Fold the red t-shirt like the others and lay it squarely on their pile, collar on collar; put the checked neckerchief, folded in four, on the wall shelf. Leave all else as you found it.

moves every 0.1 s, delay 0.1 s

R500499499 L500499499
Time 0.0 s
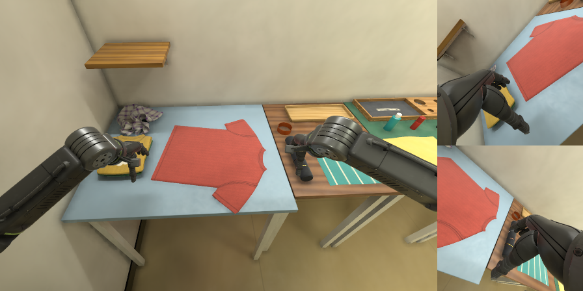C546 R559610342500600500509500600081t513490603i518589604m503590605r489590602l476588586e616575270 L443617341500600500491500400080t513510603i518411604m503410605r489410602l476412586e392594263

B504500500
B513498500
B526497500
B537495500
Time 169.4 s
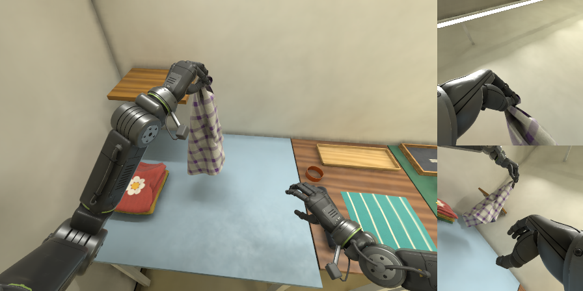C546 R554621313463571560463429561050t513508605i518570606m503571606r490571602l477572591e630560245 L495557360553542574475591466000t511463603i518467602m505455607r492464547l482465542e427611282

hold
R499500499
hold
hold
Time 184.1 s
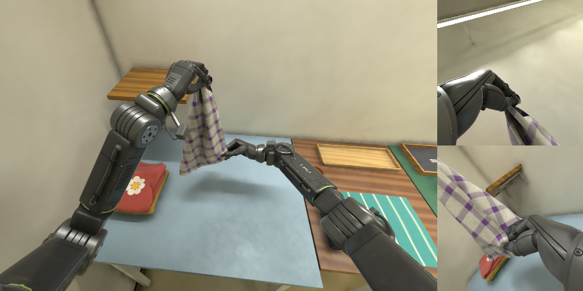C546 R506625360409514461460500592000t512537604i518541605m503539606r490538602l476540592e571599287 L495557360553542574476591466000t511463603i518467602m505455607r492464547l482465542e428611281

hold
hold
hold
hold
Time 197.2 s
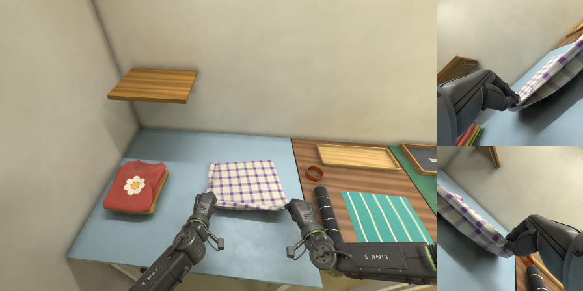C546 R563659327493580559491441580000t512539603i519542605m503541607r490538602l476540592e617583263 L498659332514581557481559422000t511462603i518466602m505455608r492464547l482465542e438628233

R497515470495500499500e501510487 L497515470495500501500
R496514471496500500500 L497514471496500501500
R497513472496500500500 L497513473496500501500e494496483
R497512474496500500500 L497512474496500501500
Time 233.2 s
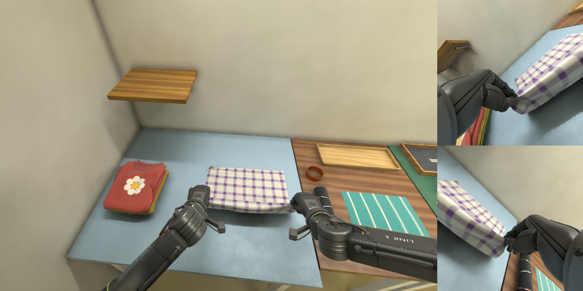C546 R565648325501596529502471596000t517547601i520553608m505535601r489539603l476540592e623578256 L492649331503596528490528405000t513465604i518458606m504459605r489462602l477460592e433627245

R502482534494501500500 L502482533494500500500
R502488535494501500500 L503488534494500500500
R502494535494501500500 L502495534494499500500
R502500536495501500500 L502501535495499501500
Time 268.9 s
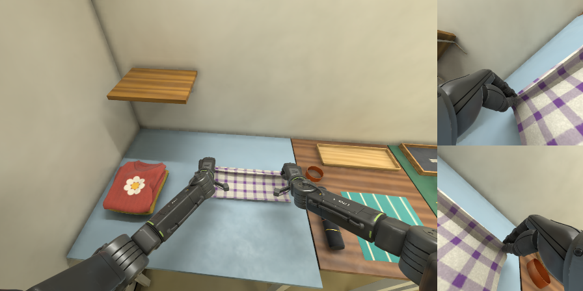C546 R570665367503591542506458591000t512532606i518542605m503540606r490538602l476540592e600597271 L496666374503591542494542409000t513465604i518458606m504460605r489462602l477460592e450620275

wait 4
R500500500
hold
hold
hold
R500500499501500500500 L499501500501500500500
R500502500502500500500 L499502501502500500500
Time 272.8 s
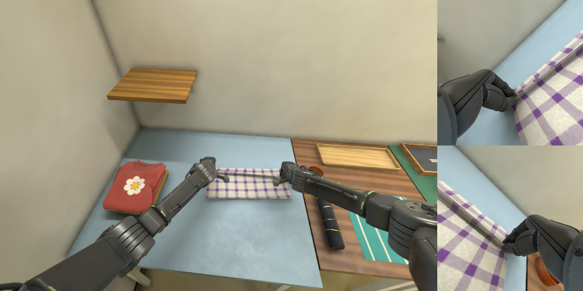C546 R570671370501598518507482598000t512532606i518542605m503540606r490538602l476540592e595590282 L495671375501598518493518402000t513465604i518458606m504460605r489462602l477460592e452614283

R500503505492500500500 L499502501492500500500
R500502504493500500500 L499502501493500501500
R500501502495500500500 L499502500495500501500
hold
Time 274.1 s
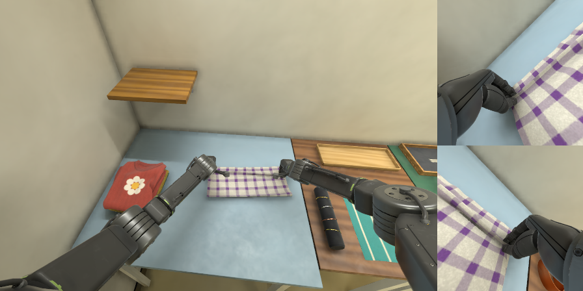C546 R571672373501600507507493600010t513529605i518550607m503553606r488553603l474556594e589587288 L495673377500600507493507400000t513466602i518453605m504454604r488451603l475449593e456610288

R499501502t500478499i500518497m500511499 L500500504i499485499m500488501r501492499l501494499
R499502502t500482498i500506499m500504499l501504499 L500501503t500512501i500495500m500494501l501497499
R499501502t501487499i501500500m500501500 L500501502i500501500m500498500
R499501502i500497501 L500501502t500508501l501498500
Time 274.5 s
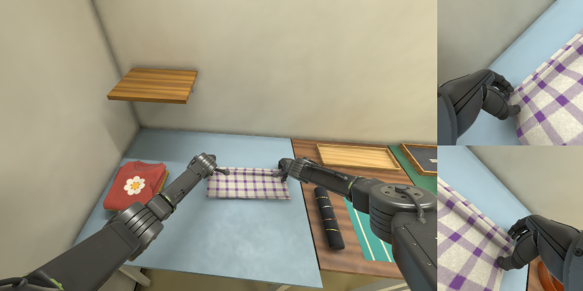C546 R571672374501600507507493600051t513507603i518571605m503569605r489568602l476569592e588587288 L496672378500600507493507400029t512480604i517437605m503440605r489440602l476440592e457609289

R499501502t501496500 L500501503m500501500
R499501502t500499500 L500501503
R499501502t500502501 L500502502t501497500i500502500m500501500r500504500l500505500
R499501502t500504501 L499502501t501488498i500505499m500502499r500505500
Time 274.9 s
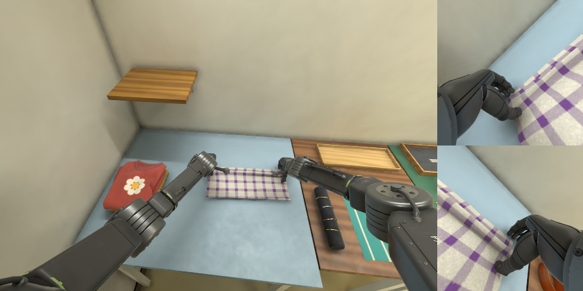C546 R571672375501600507507493600055t513501603i518568605m503569605r489568602l476570592e586587289 L496672380500600507493507400032t512485604i518440605m503440605r489440602l477438592e458607290

R499501502t500506501 L499502500t502481496i500508498m500504499l500505500
R499501503t500507501 Lt501483496i500507498m500504499r500503500
R499501503t500507500 Lt500493499i500503500r500503500l500503500
R499501502t500508500 Lt500501501r500503500l500503500
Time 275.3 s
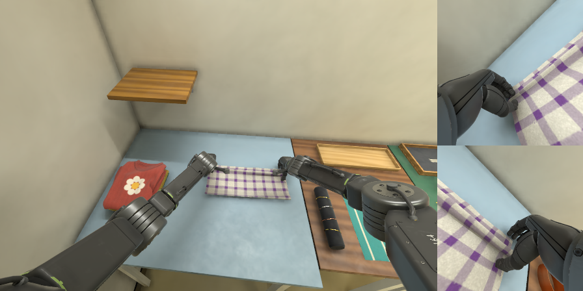C546 R571672376501600506507494600051t512505604i518568605m503569605r489568602l476570592e585587290 L496673380500600507493507400009t514468601i518448604m503444604r489445602l477444592e459607291

R499502502t500508500 Lt500505502i500499501r500503500l500503500
Rt501507500 Lt500505502m500501501r500503500l500503500
Lt499505502
Rt501505501 Lr500502500l500502500
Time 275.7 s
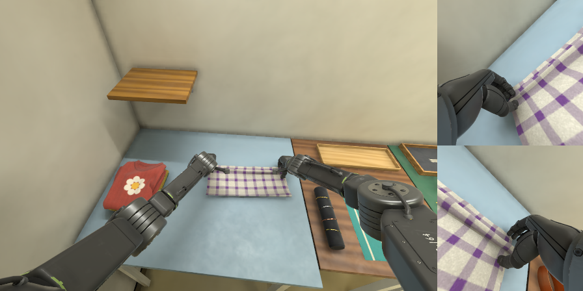C546 R571672377501600507507493600044t512511604i518568605m503569605r489568602l476570592e583587290 L496673380500600507493507400012t513470603i518447605m503445605r489449602l477447592e459607291

Lm500501500r500502500
Rt501502501 Ll500502500
hold
R499500498t500506500i500494500m500495500r500494500l500494500 L500499499t500503501
R499497498t500505500i500490500m500489500r500490500 L500496499
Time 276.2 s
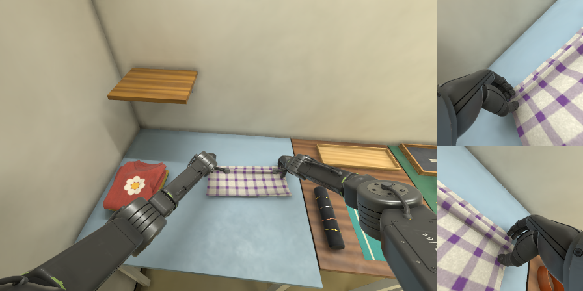C546 R571672377501600507507493600042t513513605i518568605m503568605r489568602l476570592e583587291 L496673380501600507493507400012t513472603i518447605m503446605r489451602l477450592e459607291

R499493498i500495500r500495500l500494500e505493501 L499493499
R498488498t500504500i500494500m500495500r500495500l500494500 L499490499r500501500
R499485498i500498500m500501500r500494500l500492500 L499488498m500501500
R499483497t500508498i500494499m500500499r500493500 L500487498t500503500i500497501m500498500r500492500l500492500
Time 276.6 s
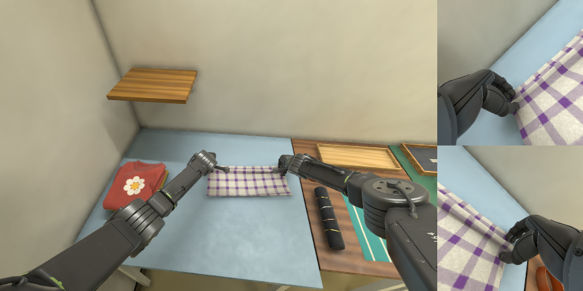C546 R571670376501600507507493600028t513519605i518559606m503559605r489560602l476562592e585586290 L495671380500600507493507400015t513474604i518447605m503446605r489452602l477450592e458607290

R499484497t500501500i500499500m500499500r500498500l501498500 L500486498t500507500i500493501m500494500r500488500l499489500
R499484498t500506499i500496499m500497500r500502500l501502500 L499486499r500491500l499490500
R497484497t500498501i500501501m500499501 L499485498499504500500r500494500l501494500
R495484494499498500500i500501500l500502500 L500484497499509500500e487498504
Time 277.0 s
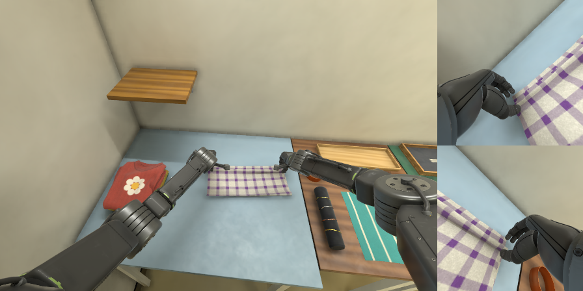C546 R571666376501600507507493600021t513523604i517556605m503558605r489557602l477559592e589583290 L496667380500600507493507400026t513480604i518441606m503441605r489442602l476440592e456608290

R491484488499497500500 L501483494499514500500l501499500e483498504
R486484481499497500500 L502482491499517500500
R480484473499497500500 L504483488499519500500
R474483467499496501500 L505484486498519500500
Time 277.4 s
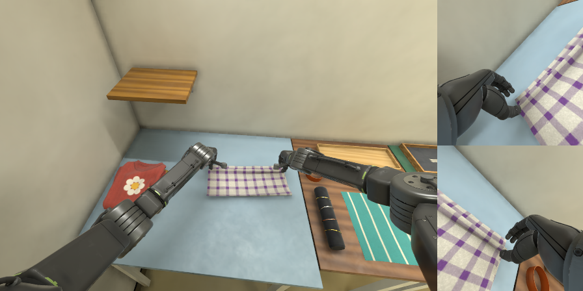C546 R568661373501600506504494600024t513521605i518557605m503558606r489558602l477560592e593579289 L496662378501600506479506402028t513481604i518440606m503440605r489440602l477438592e451608290

R469484462499496501500e519492490 L505486485498520500500
R465485459498496501500e515493492 L506488485498520500500
R463488458498496500500e511496493 L505492486499521500500
R462491459498496500500e506499496 L505495486500522501500
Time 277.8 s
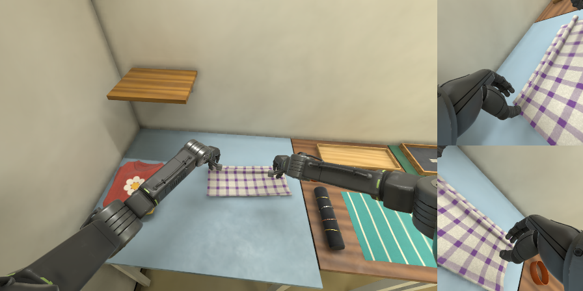C546 R559656362500600505500495600024t513521605i518557605m503558606r489558602l477560592e600577285 L498657374502600504458504409028t513481604i518440606m503440605r489440602l477438592e445608290

R462494463498496500500e501501499 L504497487501523501500
R462497467498495500500 L504498488501523502500
R462498471498495500500 L504499488501523502500
R461500473498495500500 L504499488501523502500
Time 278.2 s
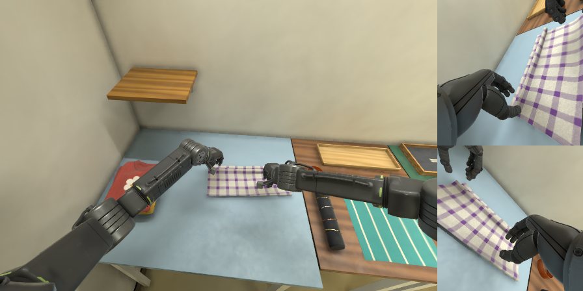C546 R547654350500600504496496600024t513521605i518557605m503558606r489558602l477560592e602576284 L500657370501600504437504422028t513481604i518440606m503440605r489440602l477438592e441607290

R460500476499496500500 L504500488501522502500
R459500478499496500500 L504499489501522501500
R458501480499496500500e479507511 L504499489501521501500
R458501482499496500500e477506512 L503499490501520501500
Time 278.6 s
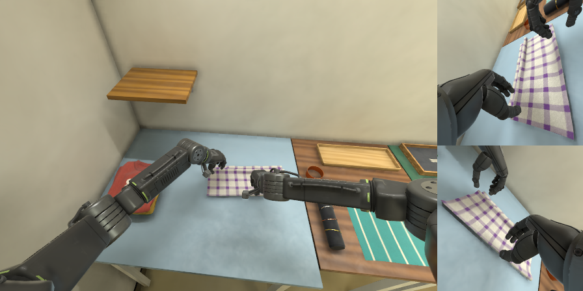C546 R534654343500600503491497600024t513521605i518557605m503558606r489558602l477560592e599579285 L501657367500600506420503440028t513481604i518440606m503440605r489440602l477438592e439605291

R459502483499496500500 L503500490501519502500
R460502485499496500500 L503499491501518502500
R461503486499496500500 L503499491501517502500
R463503488 L503499492501516501500
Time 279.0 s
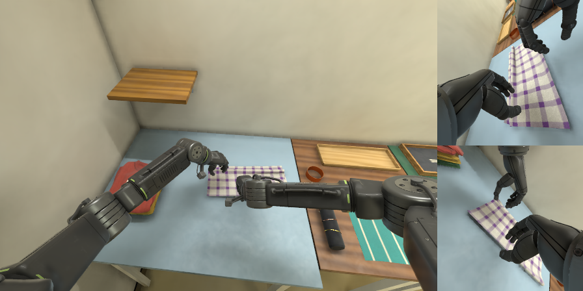C546 R521655338500600501487499599024t513521605i518557605m503558606r489558602l477560592e591582289 L503657364499600507409502459028t513481604i518440606m503440605r489440602l477438592e439604293

R465503489499497500500 L503499492501515501500
R468503491e476506508 L502499493501513501500
R475502493499498500500e481503507 L502499494501510501500
R485501495
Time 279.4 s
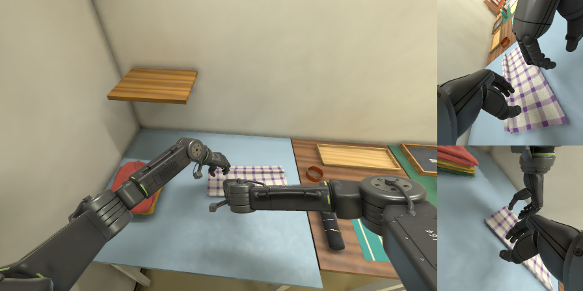C546 R511656335501600500484500599024t513521605i518557605m503558606r489558602l477560592e584585291 L503657362499600509404501474028t513481604i518440606m503440605r489440602l477438592e440603294

L501499498500503500500
hold
hold
hold
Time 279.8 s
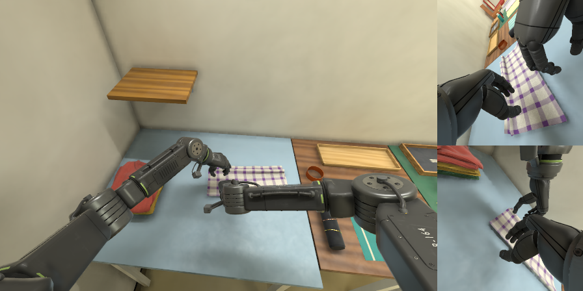C546 R508656334500600500483500599024t513521605i518557605m503558606r489558602l477560592e581585293 L504657362499600509403501477028t513481604i518440606m503440605r489440602l477438592e440603294

R500500499 B501500499
B508498492
B519494478
B530490465
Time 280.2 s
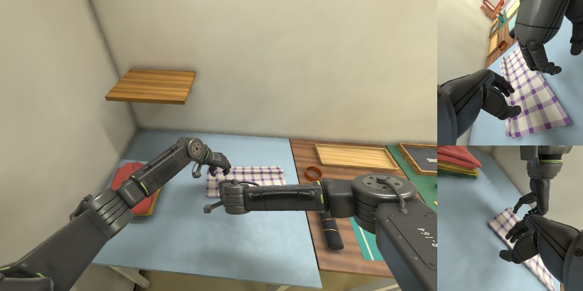C546 R508656335501600500483500599024t513521605i518557605m503558606r489558602l477560592e581585294 L504656363499600509403501478028t513481604i518440606m503440605r489440602l477438592e440603294

B536487458
B536488459
B529491467
B517495481
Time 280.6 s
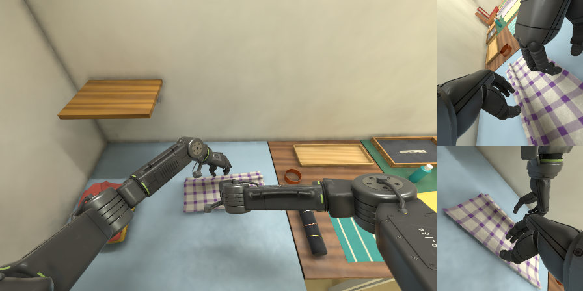C546 R507657333500600499483501599024t513521605i518557605m503558606r489558602l477560592e578585290 L503657361499600508403501477028t513481604i518440606m503440605r489440602l477438592e438602290

hold
hold
hold
hold
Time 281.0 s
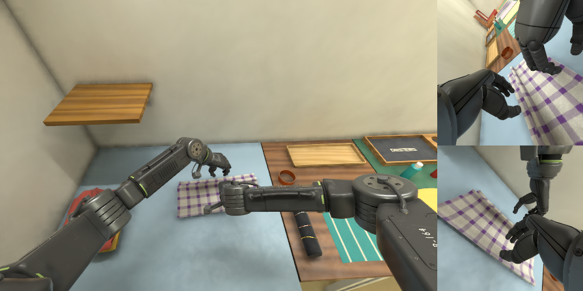C546 R508656334500600500483500599024t513521605i518557605m503558606r489558602l477560592e581585293 L504656362499600509403501478028t513481604i518440606m503440605r489440602l477438592e440603294

hold
hold
hold
hold
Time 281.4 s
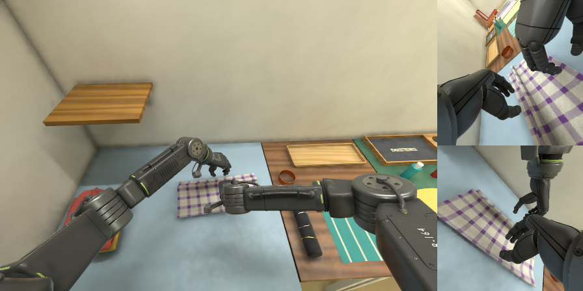C546 R508657334500600500483500599024t513521605i518557605m503558606r489558602l477560592e580585292 L504657362499600509403501477028t513481604i518440606m503440605r489440602l477438592e440603293

hold
hold
hold
L500499499
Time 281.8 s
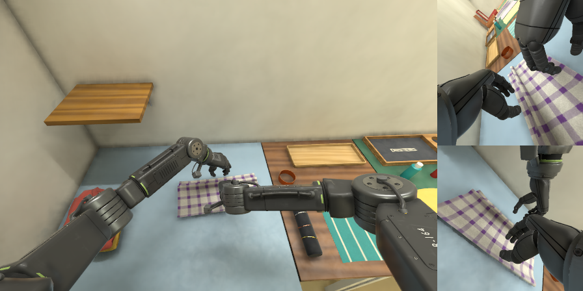C546 R508657334500600500483500599024t513521605i518557605m503558606r489558602l477560592e581585293 L504657362499600509403501478028t513481604i518440606m503440605r489440602l477438592e440603294

hold
R500500499 L500500499
R499504499 L499504500
R499509499 L498509501500501499500
R499513498 L497513501
